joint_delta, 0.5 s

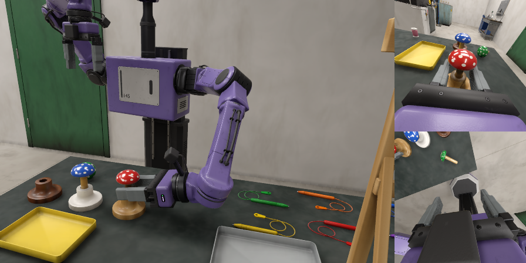R joints 145 11 67 82 107 113 -156, 424 6 324, 0 0 -100, 0 -100 0, 94. L joints 104 44 27 61 66 -95 82, 596 280 62, 17 -97 -18, -98 -17 0, 47. Torso joints 648. Camera 1058 631 391, -89 -34 -30, -37 93 5

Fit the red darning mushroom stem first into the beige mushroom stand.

R500500500500500500500500 L500512499487499477518500
